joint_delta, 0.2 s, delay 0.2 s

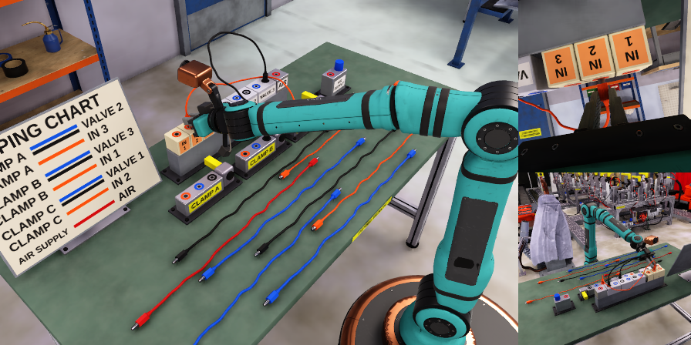R joints -22 1 110 -76 16 83, 806 232 166, 91 7 -41, -8 100 0, 14. Base. Camera -70 816 908, 53 -51 -67, -70 -72 0

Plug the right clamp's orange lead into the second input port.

R499505509469499533486 B500500500
